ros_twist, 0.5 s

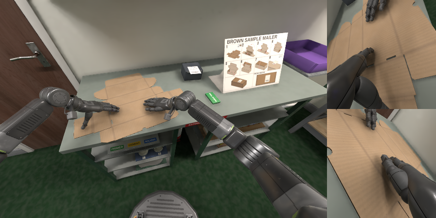R 538 57 811, 9 14 -99, 52 84 16, 31, tips 56 104 74, 26 144 96, 3 156 99, -18 145 97, -39 121 88. L 457 355 842, -8 9 -99, -69 71 12, 96, tips 17 31 114, 26 -143 97, 6 -155 100, -18 -145 98, -39 -125 84. Base. Head 3 45. Camera 101 6 1358, 66 4 -75, 6 -100 0

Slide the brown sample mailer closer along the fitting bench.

right_twist: {linear: {x: -0.090, y: -0.032, z: 0.001}, angular: {x: 0.01, y: 0.01, z: -0.10}}
right_gripper: {position: 0.015}
right_thumb: {thumb_x: 0.000, thumb_y: 0.000, thumb_z: 0.000}
right_index: {index_x: 0.000, index_y: 0.000, index_z: 0.000}
right_middle: {middle_x: 0.003, middle_y: -0.005, middle_z: 0.005}
right_ring: {ring_x: 0.001, ring_y: 0.001, ring_z: -0.002}
right_little: {little_x: 0.000, little_y: 0.000, little_z: 0.000}
left_twist: {linear: {x: -0.053, y: -0.024, z: 0.001}, angular: {x: 0.00, y: -0.01, z: -0.11}}
left_gripper: {position: 0.096}
left_thumb: {thumb_x: 0.000, thumb_y: 0.000, thumb_z: 0.000}
left_index: {index_x: 0.000, index_y: 0.000, index_z: 0.000}
left_middle: {middle_x: -0.021, middle_y: 0.006, middle_z: 0.006}
left_ring: {ring_x: 0.000, ring_y: 0.000, ring_z: 0.000}
left_little: {little_x: 0.000, little_y: 0.000, little_z: 0.000}
cmd_vel: {linear: {x: 0.000, y: 0.000}, angular: {z: 0.000}}
head: {pan: 0.00, tilt: 0.00}
